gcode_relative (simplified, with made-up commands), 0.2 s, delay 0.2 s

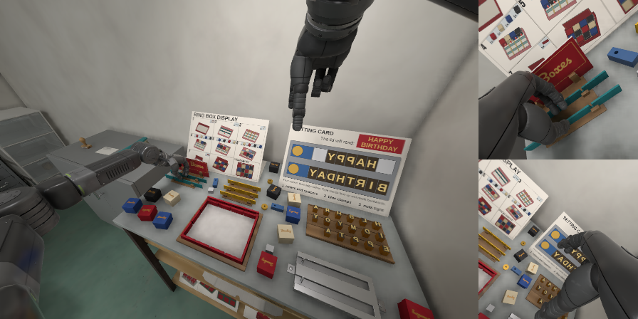R 437 -2 440, 0 -1 -100, 100 0 0, 96, tips 15 -12 123, 24 105 124, 6 106 125, -10 40 66, -21 39 59. L 596 435 57, 5 -1 -100, -98 18 -5, 14, tips 15 -32 124, 23 -61 126, 6 -61 125, -10 -40 66, -22 -39 60. Base. Head 15 31. Camera 115 25 544, 79 22 -58, 26 -97 -2

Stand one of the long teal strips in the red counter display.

T2 G91 G1 X0.0 Y1.2 Z-8.3 A0.0 B0.0 C0.0 S14.2
